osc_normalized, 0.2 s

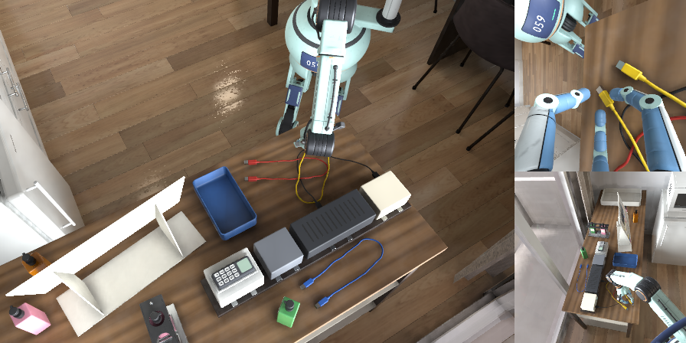R 429 45 37, -63 -15 -76, 74 17 -65, 34, tips 0 -26 146, 22 12 145, -21 12 145. Base. Camera 1274 105 1190, -49 -14 -86, -28 96 0

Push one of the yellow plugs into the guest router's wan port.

[-0.001, -0.011, -0.014, 0.002, -0.013, -0.188, 0.56, 0.000, 0.000, 0.000, 0.000, 0.000, 0.000, -0.006, 0.005, 0.003, 0.000, 0.000, 0.000]
